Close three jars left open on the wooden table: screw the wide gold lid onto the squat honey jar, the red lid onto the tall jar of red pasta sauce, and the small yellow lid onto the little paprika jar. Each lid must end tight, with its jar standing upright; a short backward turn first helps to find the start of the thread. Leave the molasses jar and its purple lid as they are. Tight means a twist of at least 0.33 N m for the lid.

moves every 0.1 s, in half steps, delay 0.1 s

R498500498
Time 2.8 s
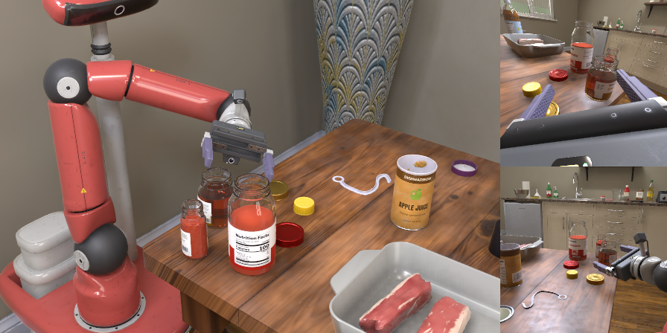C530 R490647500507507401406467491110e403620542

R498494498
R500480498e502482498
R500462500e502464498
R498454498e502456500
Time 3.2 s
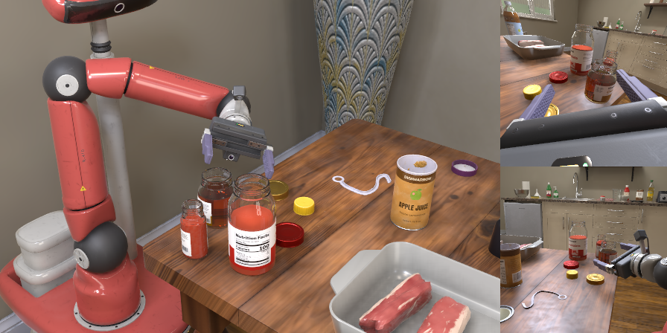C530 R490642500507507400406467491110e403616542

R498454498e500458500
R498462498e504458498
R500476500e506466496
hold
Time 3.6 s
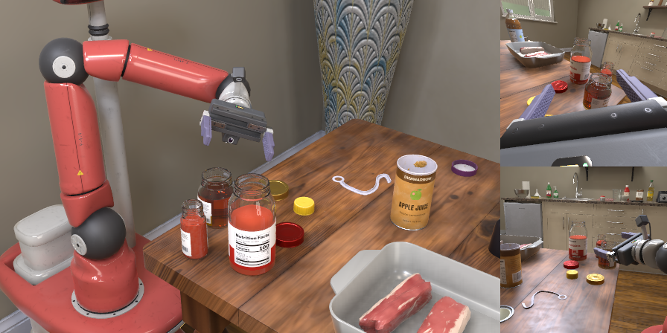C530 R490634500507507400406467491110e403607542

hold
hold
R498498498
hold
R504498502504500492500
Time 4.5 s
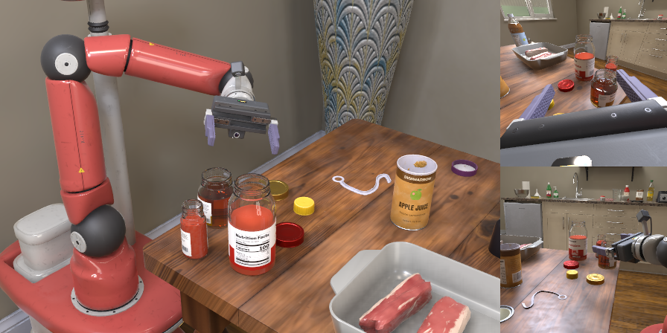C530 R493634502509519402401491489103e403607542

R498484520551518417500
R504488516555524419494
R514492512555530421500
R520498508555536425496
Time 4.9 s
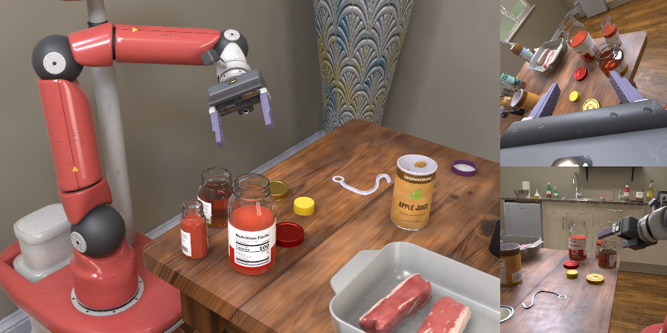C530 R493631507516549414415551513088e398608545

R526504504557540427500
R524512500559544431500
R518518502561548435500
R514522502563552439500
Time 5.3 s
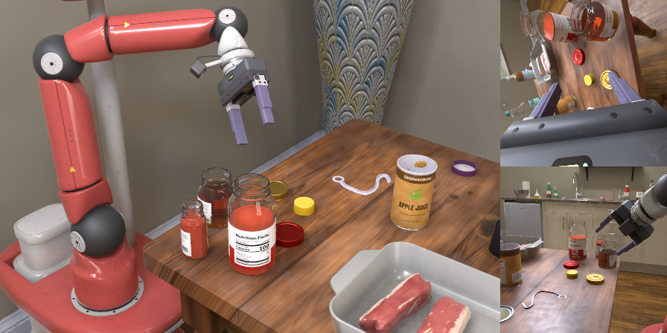C530 R498633508524572435461569562084e399608545

R512526502565554443500
R510530502565556451500
R510536500567558457500
R510538498562552465500
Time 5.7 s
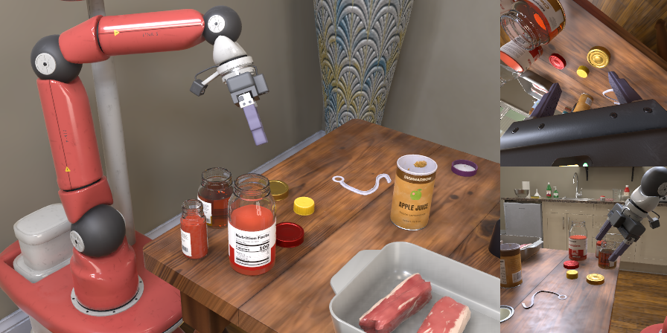C530 R501639509535586462518533592084e397609546

R508534496548540477500
R506524498530524488500
R502512498512510496500
hold
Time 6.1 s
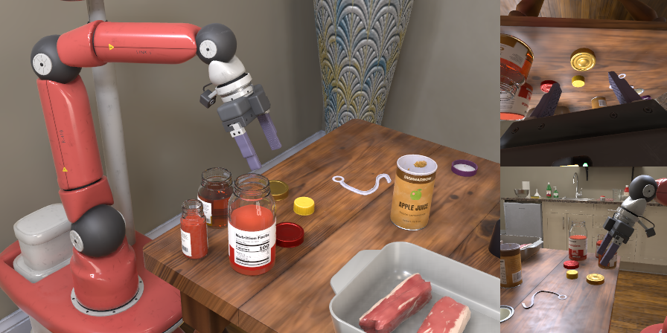C530 R503646508540589480545500589084e398609546

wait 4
R498498498
hold
hold
R504518496
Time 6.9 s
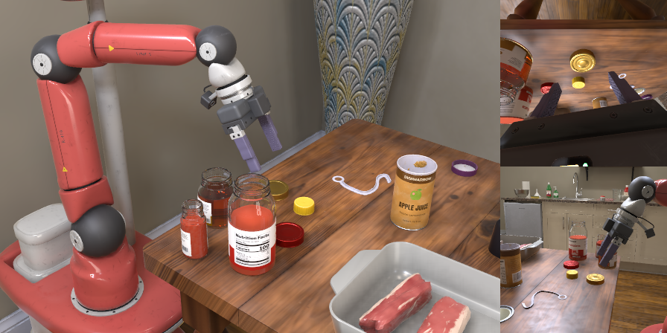C530 R503646508540589479545500589084e397609546

R510538494
R514552494
R514558494500500498500
R512550492
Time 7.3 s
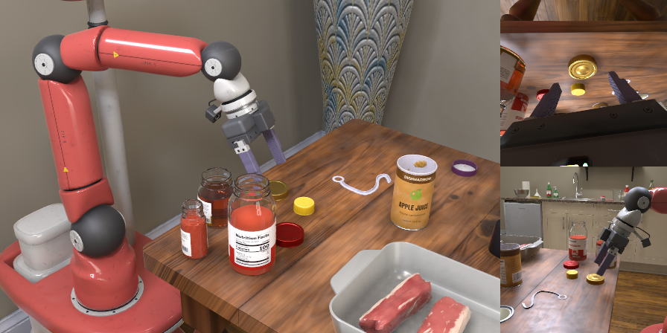C530 R506656507541589479545500589084e399608545

R508536494
R504522496
R502512498502500500460
R500504498502500500460
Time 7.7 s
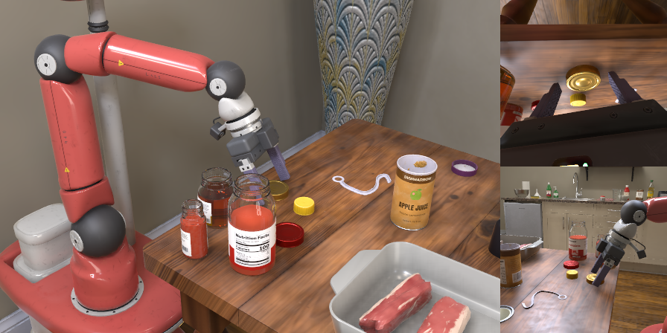C530 R507662506541589480545500589084e400608544

R500500498500500500460
R498498500500500500460
R498498500500500500490
R498498500500500500490
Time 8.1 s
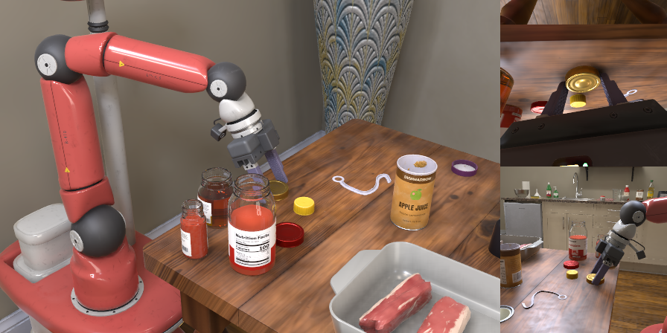C530 R507662506541589480545500589059e400608544

R498496500500498500490
R496476500500494500500
R492450500500484500500
R484422492500462500500
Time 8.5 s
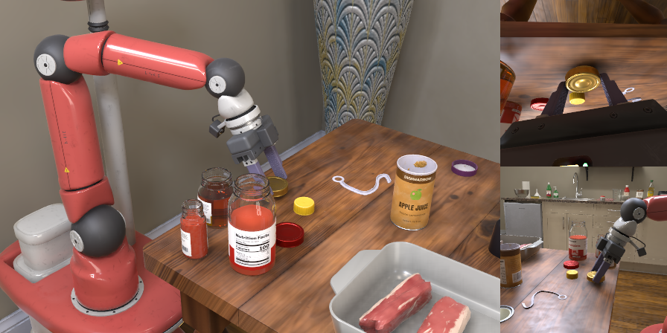C530 R507657506542589482540500592059e399608543

R474402482500438500500
R466396472502420500500
R458402465502412500500
R443438449500418500500
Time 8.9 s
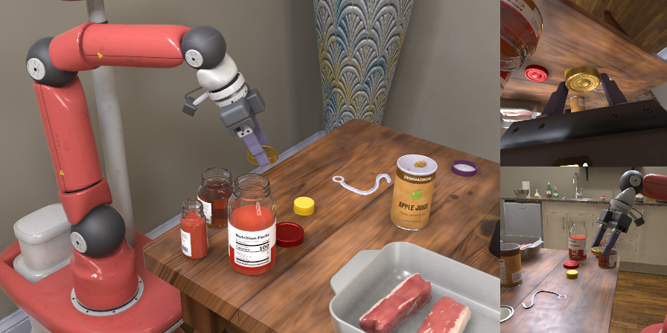C530 R499636501545589507486499599059e399607536

R431476437500428500500
R439500445500448500500
R460510462500468500500
R480508482500484500500
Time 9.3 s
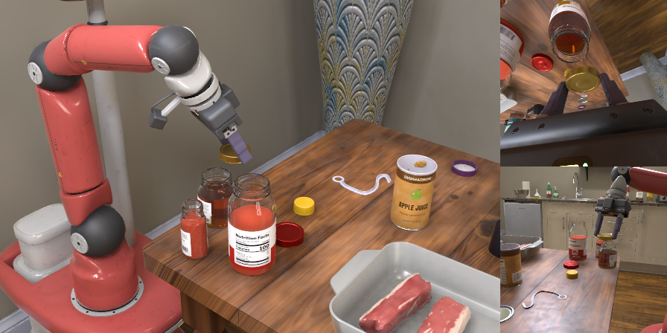C530 R488633490539589524448500585059e402606531

hold
R498500498
hold
R496500498
R486504490
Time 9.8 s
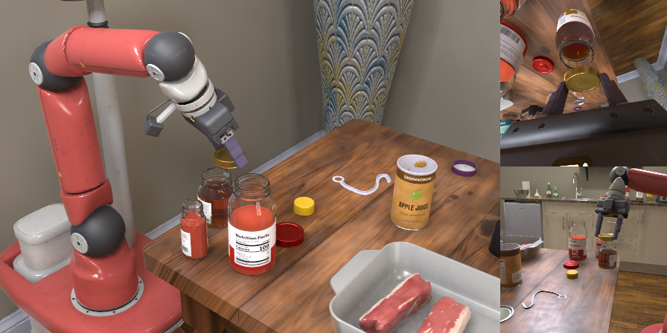C530 R487634489538589525446499584059e402606531

R476508482498500500500
R470508480
R472510482
R482510488
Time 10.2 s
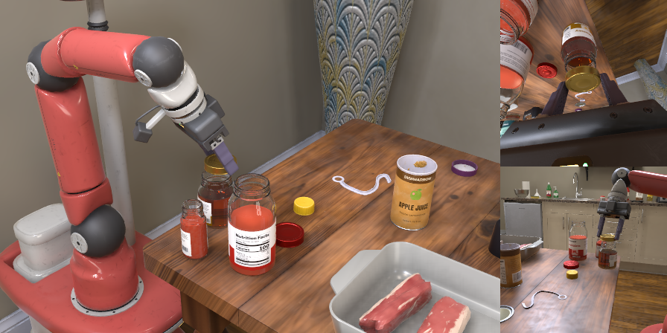C530 R481636486538589525446500584059e401606532

R494512496
R498512500
R498512500
R498510500500492500500
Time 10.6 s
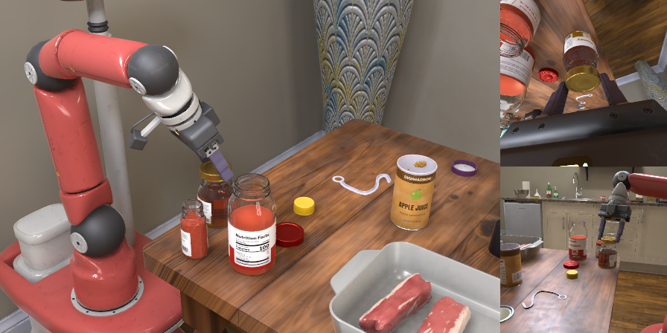C530 R481639485538589525446500584059e400606532

R498508500500480500500
R498508500500472500500
R498506500500466500500
R498504500500466502500
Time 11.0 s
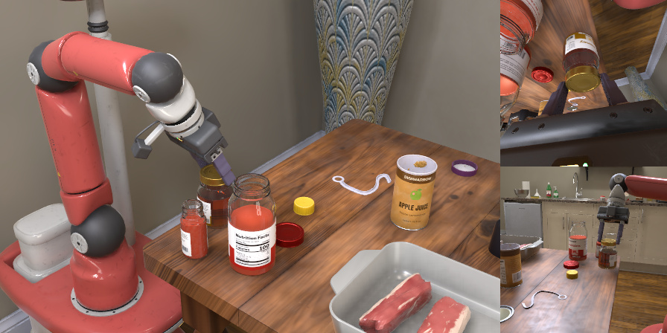C530 R481640486533589532430500572059e403606529

R498502500498470500500
R498502500498480500500
hold
hold
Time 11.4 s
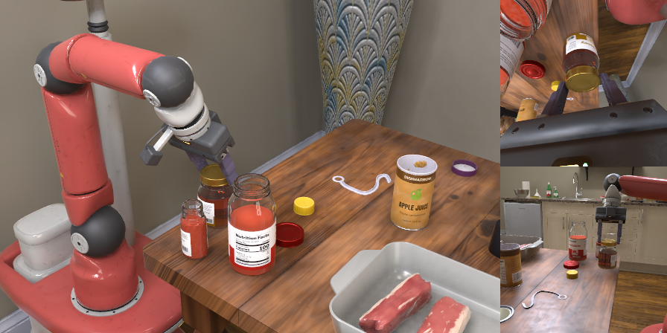C530 R481640486527589536420500560059e406606527

hold
R500502498500518500500
R500504496500538500500
R500506496498554500500
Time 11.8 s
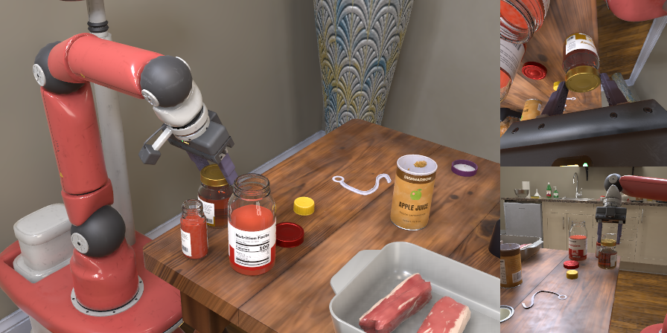C530 R481640485532589532429500570059e404606528

R500508496500566500500e463506544
R502508496500572502500
R502508496498572502500
R500508496498572502500
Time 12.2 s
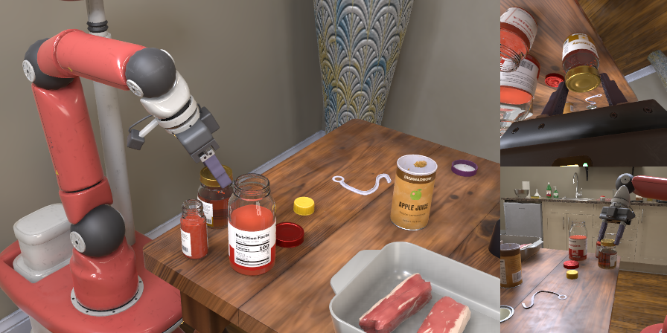C530 R481640485543589513471500596059e396607538

R500508496500572502500
R500508496500572502500
R500508496500572502500
R500508496500572502500
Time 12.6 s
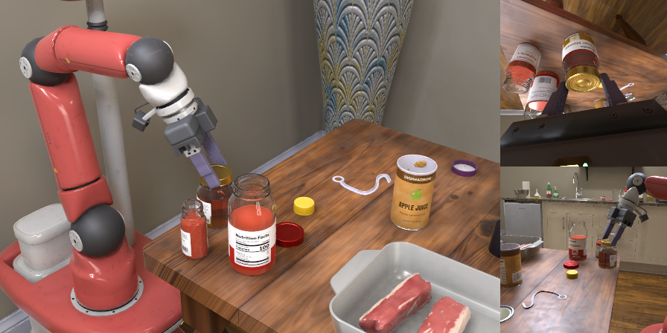C530 R481641484544589489524500597059e393610547

R500508494500572502500
R500508494500572502500e525508544
R500508494500572500500
R500510496500572502500
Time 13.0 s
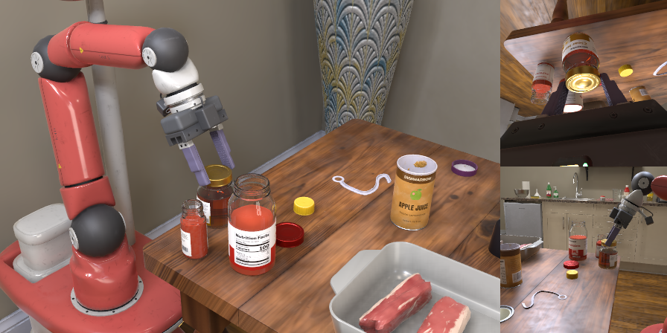C530 R480641484532589468570500571059e398611556

R500510496500572502500e528498510
R498510496500572500500e522494490
R498508496500570500500e524492480
R498506496500560500500
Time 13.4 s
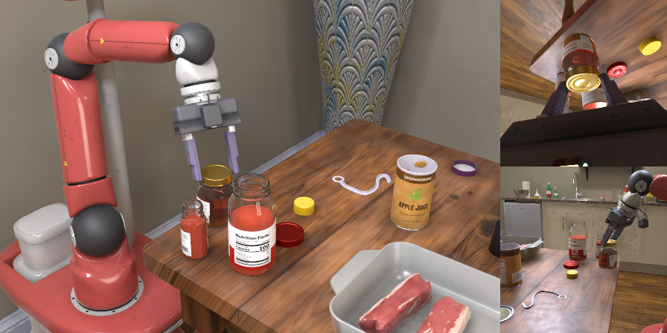C530 R480641484511589456596501526059e403610555

R498504496500546500511
R500504496500526498500
R500498496500506498500
R500480498506478500500
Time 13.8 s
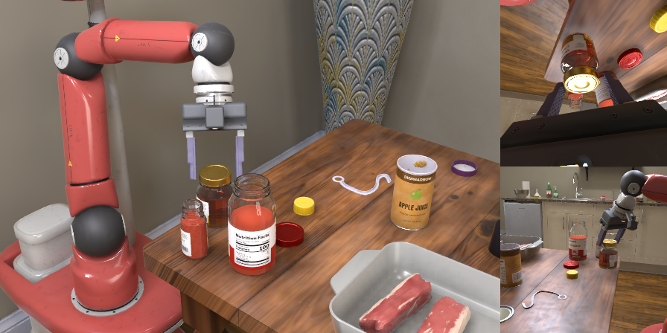C530 R480641483502589455600500506070e407610554

R502466496510452502500
R504476496514428504500
R504494500518410508471
R506502502516404512500
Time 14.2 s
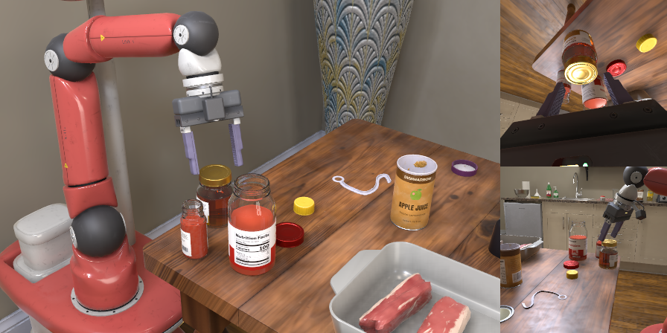C530 R481636483518594470584501554069e402608548

R504502502514402514500
R504502504512402516500
R502502506508402518500
R500504506504404520500
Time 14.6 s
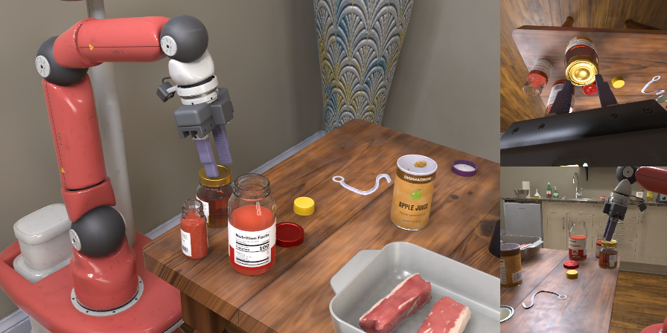C530 R482637484520598494526501597041e404606537

R496502506500404520500
R492502504498402520500
R488502500494406520500
R490502496492420516500
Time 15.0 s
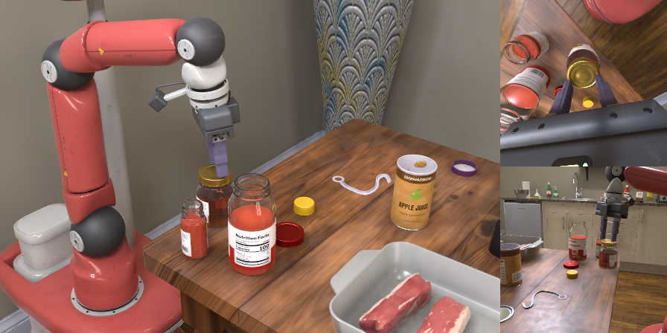C530 R481638485505600502455501589041e409606530

R492500496494438510500
R494500498496464506500
hold
R498498500
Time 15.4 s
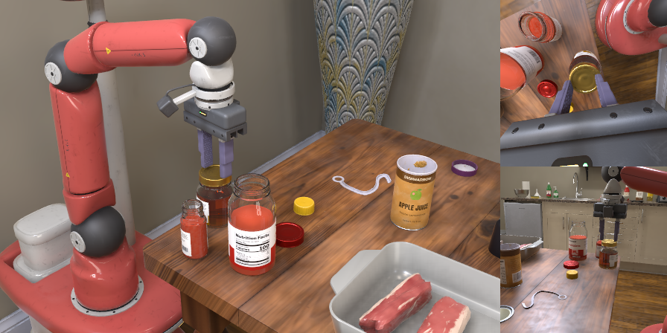C530 R480638484499600500431500572041e410606529

hold
hold
R496500500500500498500
R492502502502500498500
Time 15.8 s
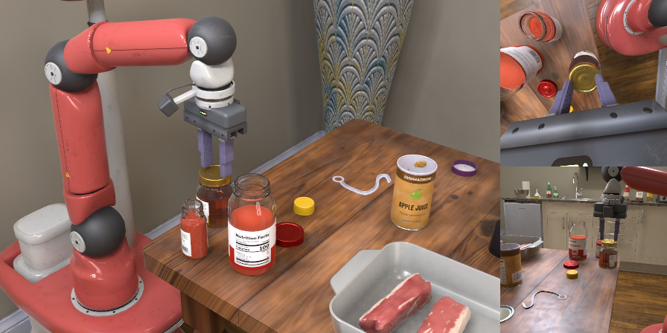C530 R480638485500600499431500572041e410606529

R494508502
R498512500500504500500
R500510498500526500500
R500510498500552500500
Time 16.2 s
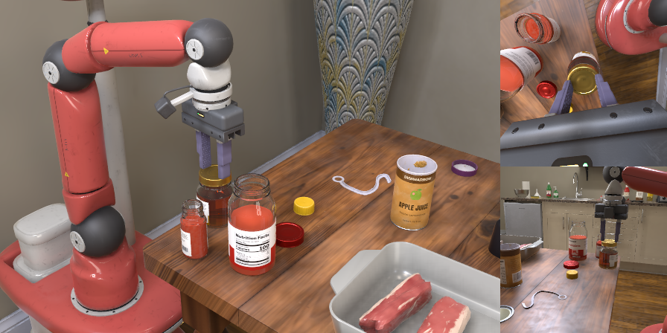C530 R479639485501600500437500578041e409606530

R500510498500576500500
R500510498500594500500
R500510498500602500500
R500512498500604500500
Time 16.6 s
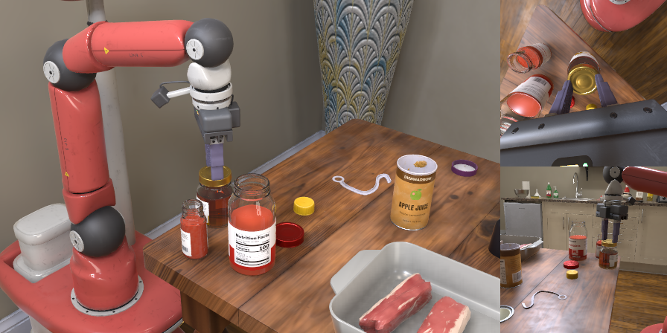C530 R479639485500600499497501600041e409606530

R500518498500602502500
R502524496502602502500
R502530496502604502500
R502534496500602504500
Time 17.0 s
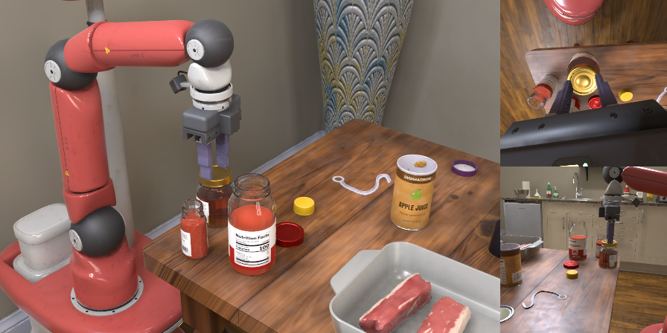C530 R479639485500600500567500575041e410606531

R502536496500588504500
R502538496502574504500
R502538496502568504500
R502538496502566504500
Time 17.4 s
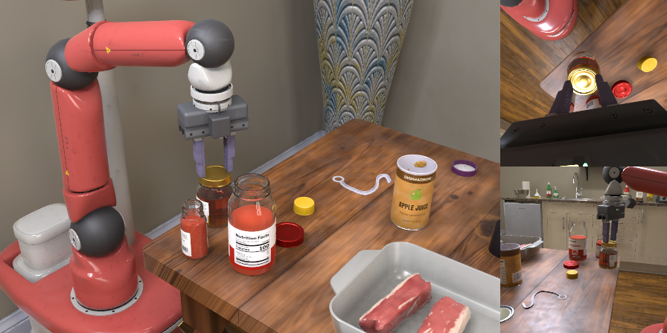C530 R479639485500600500597500525041e411606531

R502538496500566504500
R502538496500566504500
R502536496502568504500
R502536496502568504500
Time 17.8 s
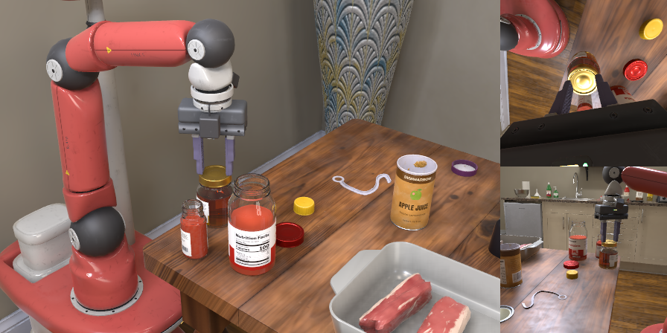C530 R479639485500600500597500478041e411606531

R502536494502568504500
R500536494502566504500
R500536494502560504500
R498536494502548504500
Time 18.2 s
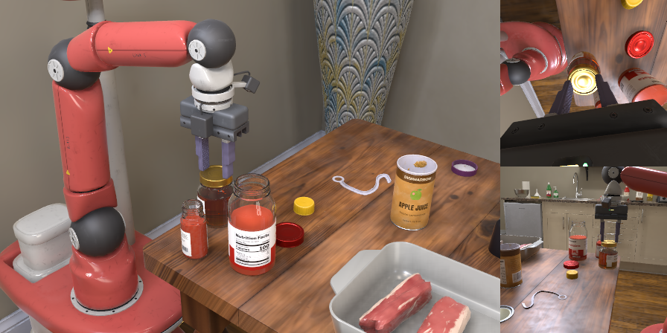C530 R480639485499600500578500437041e411606531

R498536494502530504500
hold
R498536496
hold
R498534496502504504500
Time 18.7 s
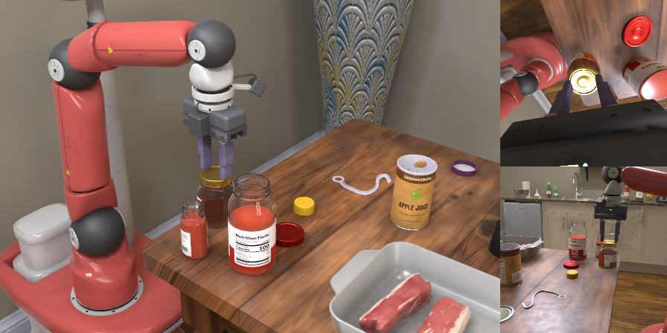C530 R480639485500600500571500429041e411606531

R498516496502504502500
R500496498500504502504
R506474498496498502500
R518454498490486502527
R554456493480468506500
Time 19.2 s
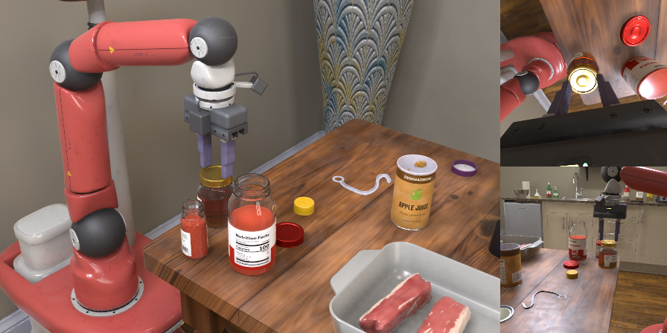C530 R481635485499600498572499431052e413606529

R592470485470454512525
R610498471466446514500
R606528459464446514500
R580562459462448516500
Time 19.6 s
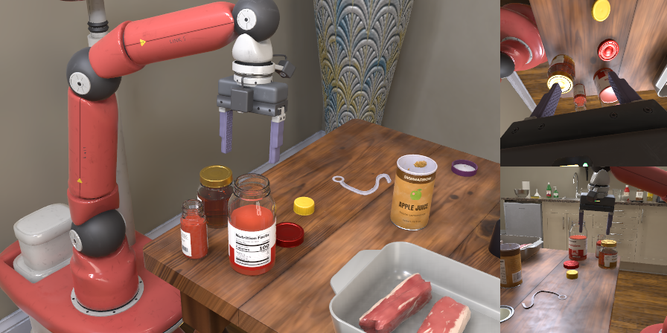C530 R500632480495597475591495460084e427608517

R554586465464450516500
R526580474474464512500
R508558482486480508500
R498530490494492502500
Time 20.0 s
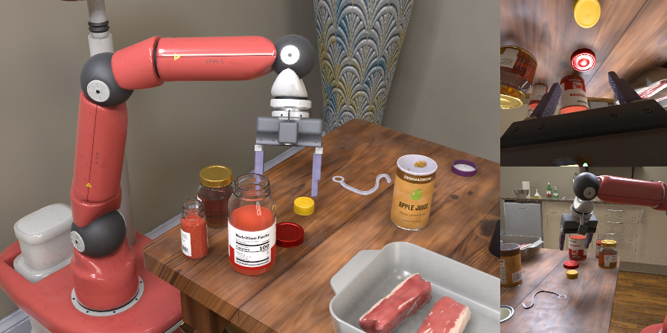C530 R511648473495588453599500490084e428608517

R496510496498498500500
hold
hold
R500514496
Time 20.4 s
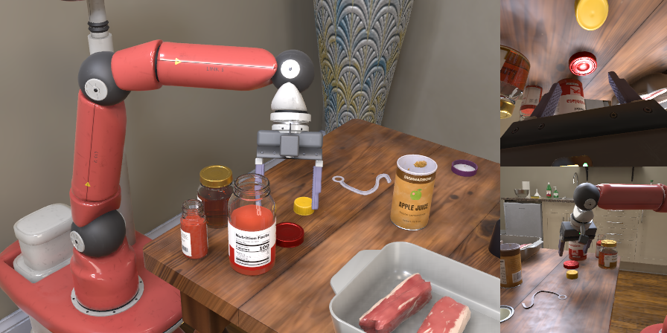C530 R511650473496587451600501492084e428608518

R500528492
R498538488
R498542486500498498500e496500490
R498536488
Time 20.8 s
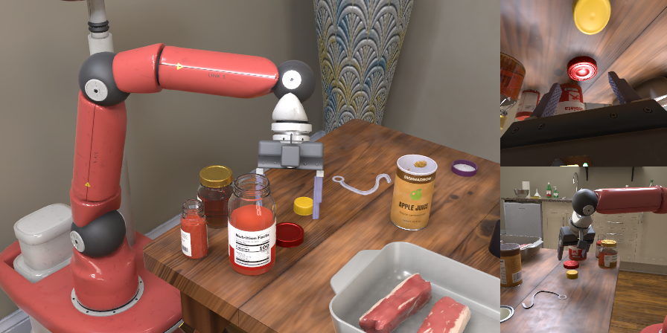C530 R511657471496587451600501492084e428608517

R496526490
R498516496
R498510496500500500460
R498504496500500500460
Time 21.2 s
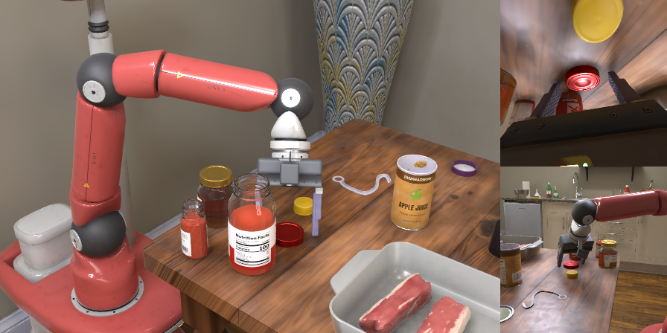C530 R511662469496587451600500493084e428608516

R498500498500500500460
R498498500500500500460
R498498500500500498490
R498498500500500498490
